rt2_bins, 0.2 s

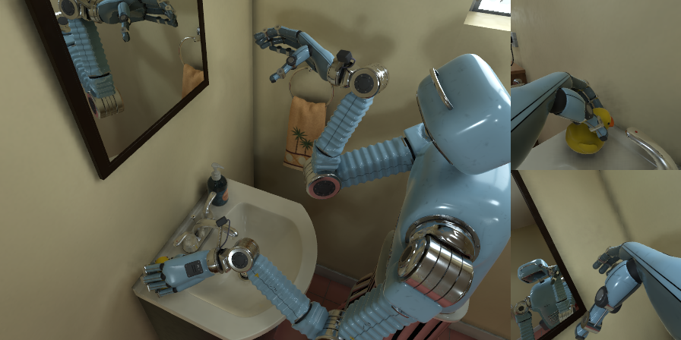R 507 -113 1378, 78 53 -35, 62 -73 28, 108, tips 16 23 126, 25 155 127, 7 155 127, -11 156 122, -28 156 103. L 634 270 925, 62 -32 -72, -56 -82 -12, 37, tips 16 -62 127, 25 -115 127, 6 -116 127, -11 -117 123, -28 -114 106. Camera 194 611 1776, 31 -64 -70, -90 -43 0

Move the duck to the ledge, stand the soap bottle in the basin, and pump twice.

0 128 128 128 128 128 128 0 128 128 128 128 128 128 128 128 128 128 128 128 128 128 128 127 128 125 138 122 128 203 128 126 127 128 128 128 128 128 128 128 128 128 128 128 128
